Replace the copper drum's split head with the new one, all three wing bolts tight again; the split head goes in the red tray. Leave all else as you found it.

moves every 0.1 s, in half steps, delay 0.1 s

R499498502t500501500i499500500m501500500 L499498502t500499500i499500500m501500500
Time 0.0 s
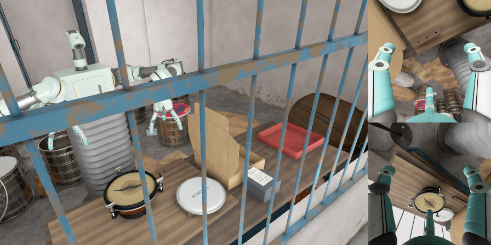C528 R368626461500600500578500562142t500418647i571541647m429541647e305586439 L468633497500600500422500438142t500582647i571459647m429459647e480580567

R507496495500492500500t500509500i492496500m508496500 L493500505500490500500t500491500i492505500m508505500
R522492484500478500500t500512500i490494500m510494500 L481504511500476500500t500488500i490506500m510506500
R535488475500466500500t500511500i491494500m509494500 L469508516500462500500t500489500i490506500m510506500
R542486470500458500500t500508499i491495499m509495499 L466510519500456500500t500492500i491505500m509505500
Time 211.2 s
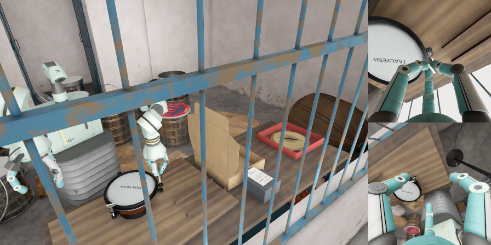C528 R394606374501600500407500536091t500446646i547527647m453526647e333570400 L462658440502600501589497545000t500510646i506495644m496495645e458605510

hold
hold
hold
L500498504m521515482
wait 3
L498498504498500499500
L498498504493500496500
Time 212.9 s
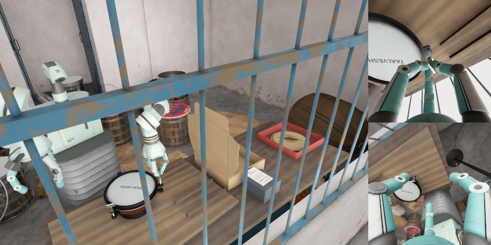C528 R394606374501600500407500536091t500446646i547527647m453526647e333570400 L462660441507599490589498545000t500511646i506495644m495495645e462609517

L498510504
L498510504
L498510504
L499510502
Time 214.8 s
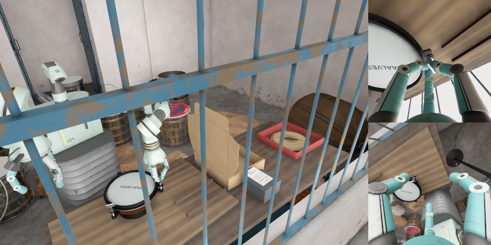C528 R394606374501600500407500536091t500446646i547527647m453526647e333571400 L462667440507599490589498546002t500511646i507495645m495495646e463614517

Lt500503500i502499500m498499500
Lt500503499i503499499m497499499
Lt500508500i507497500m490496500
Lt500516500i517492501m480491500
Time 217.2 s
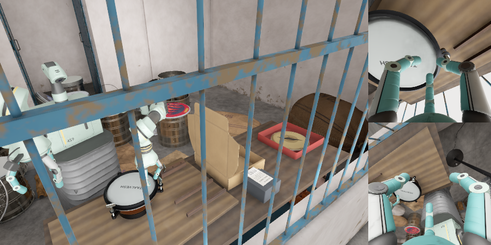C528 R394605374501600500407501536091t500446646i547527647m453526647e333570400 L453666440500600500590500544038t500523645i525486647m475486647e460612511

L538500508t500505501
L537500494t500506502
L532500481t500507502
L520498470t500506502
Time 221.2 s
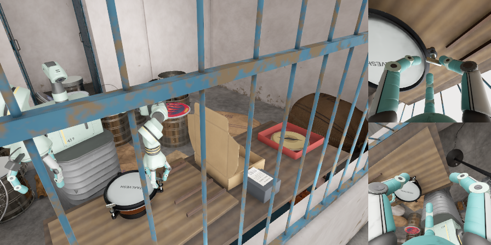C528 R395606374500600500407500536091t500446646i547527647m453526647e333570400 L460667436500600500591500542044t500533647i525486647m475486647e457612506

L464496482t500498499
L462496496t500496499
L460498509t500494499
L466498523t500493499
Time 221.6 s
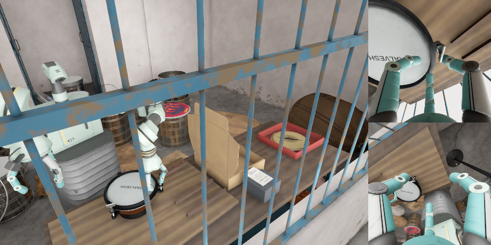C528 R395606374500600500407500536091t500446646i547527647m453526647e333570400 L455667434500600500591500541045t500535648i525486647m475486647e456612504

L474498534t500492498
L487498543500500500500t500493498
L502498544
L518500539
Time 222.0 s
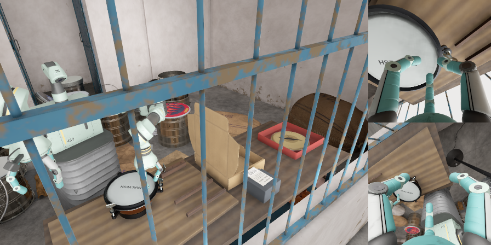C528 R394606373501600500407500536091t500446646i547527647m453526647e332570400 L452667439500600500591500541039t500524645i525486647m475486647e459612509

L530500529t500502501
L537500515t500504501
L538500499t500505502
L534500486500500500500t500507502
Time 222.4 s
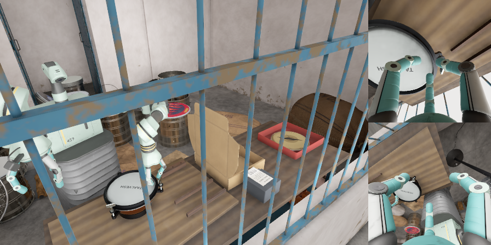C528 R394606374501600500407500536091t500446646i547527647m453526647e333570400 L457667442500600500591500541038t500523645i525486647m475486647e460612512

L524500474t500507502
L511498470t500506502
L499496470t500504501
L496498482500502500500
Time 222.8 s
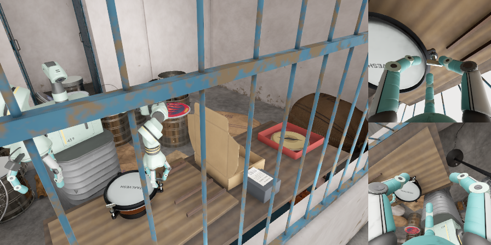C528 R395606374500600500407500536091t500446646i547527647m453526647e333570400 L460668437500600500591500541044t500532648i525486647m475486647e458612508

L504502497
L512506513t500498500
L516510522t500497499
L514510521t500497499
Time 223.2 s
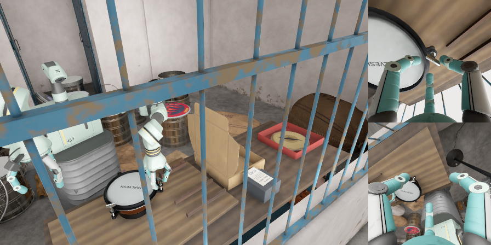C528 R394606374501600500407500536091t500446646i547527647m453526647e333570400 L461669437500600500592500540043t500531647i525486647m475486647e458612508

hold
hold
Lt500499500
hold
hold
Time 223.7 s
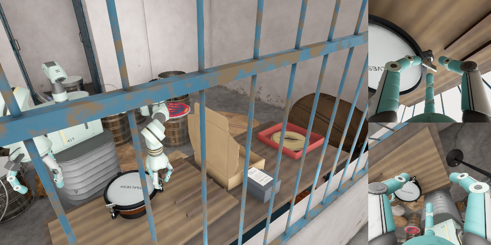C528 R394606374501600500407500536091t500446646i547527647m453526647e333570400 L463670438500600500592500540042t500529647i525486647m475486647e459613509

hold
L498482504t500495500i495503500m505503500
L498464504
L498446513t500495500
L497442528498498499500t500496498i494504497m506503497
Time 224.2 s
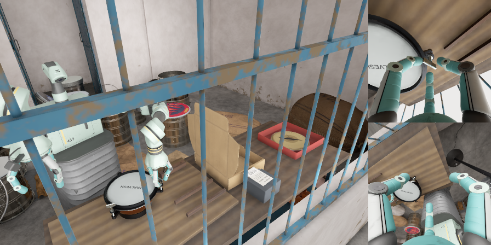C528 R395606374501600500407500536091t500446646i547527647m453526647e333570400 L462665439500600500592500540033t500524647i521487647m479488647e459610509

L496456565500492500500t500490495i486509492m514508493
L494476600500488500500t500499500i500501500m501500500
L493494629500486500500t500502502i503498502m497498502
L492502639500486500500
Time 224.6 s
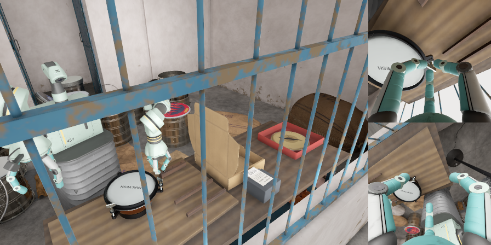C528 R394606374501600500407500536091t500446646i547527647m453526647e333570400 L462660452500600500589500545022t500520645i516491645m484491645e464607523

L491516641499486502500
L492532635501484503500
L492556622502486501500
L492574604502488501500
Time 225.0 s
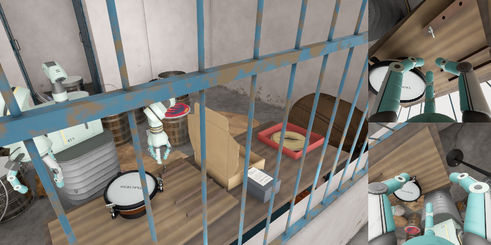C528 R395605374501600500407500536091t500446646i547527647m453526647e333570400 L461667477500600499584500554029t500523647i519489646m481489646e469612545

L494578573
L495570545
L497544519500498500500
L497522505
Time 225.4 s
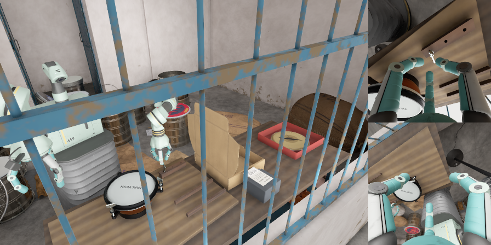C528 R395605374500600500407500536091t500446646i547527647m453526647e333570400 L461677485500600500583500555029t500523647i519489646m481489646e470620555

L497504501
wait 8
L498498499
hold
hold
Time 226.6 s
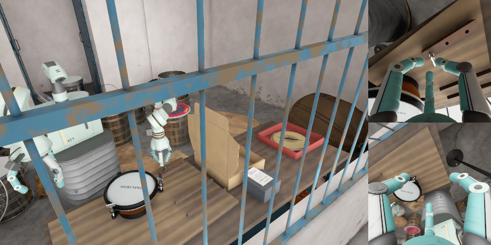C528 R395605374500600500407500536091t500446646i547527647m453526647e333570400 L460678485500600500583500556029t500523647i519489646m481489646e470621555

hold
L502502501500512500500
L504510500500522500500
L504518500500526500500
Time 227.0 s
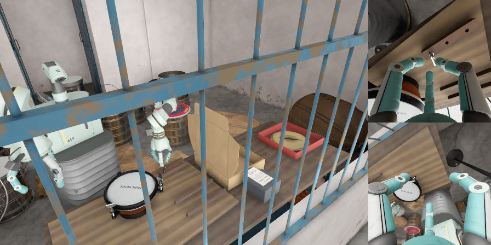C528 R395606374500600500407500536091t500446646i547527647m453526647e333570400 L461679485500600500587500550029t500523647i519489646m481489646e470621555

L504522502500524500500
L501524503
L499524502
L499518502
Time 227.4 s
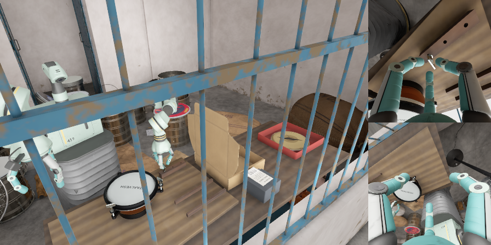C528 R395606374500600500407500536091t500446646i547527647m453526647e333570400 L462683485500600500591500542029t500523647i519489646m481489646e470623555

hold
hold
hold
L497500501t500495500i497502500m503502500
L497504501i496502500m504502500
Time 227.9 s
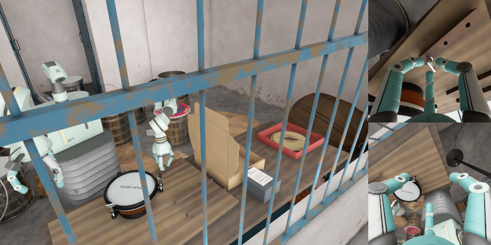C528 R395606374500600500407500536091t500446646i547527647m453526647e333570400 L462685485500600500591500542028t500522647i519489646m481489646e470624555

Lt500495500
Lt500495500i496502500m504502500
Lt500495500i496502500m504502500
Lt500495500i496502500m504502500
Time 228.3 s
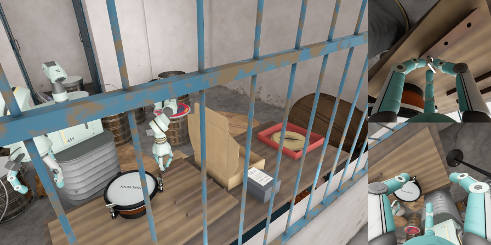C528 R395606374500600500407500536091t500446646i547527647m453526647e333570400 L462686485500600500591500542016t500515647i514492646m485491646e470624555

Lt500495500i496502500m504503500
Lt500495500i496502500m504503500
Lt500499500i496503500m504503500
Lt500498499i499501499m501501499
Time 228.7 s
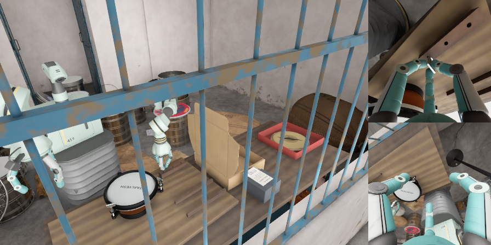C528 R395606374500600500407500536091t500446646i547527647m453526647e333570400 L462685485500600500591500542009t500512648i510493647m489493647e470624555

Lt500490494i490507493m510507493
Lt500482489i482512486m519511486
Lt500478486i477515482m523515482
Li482514485m519514485
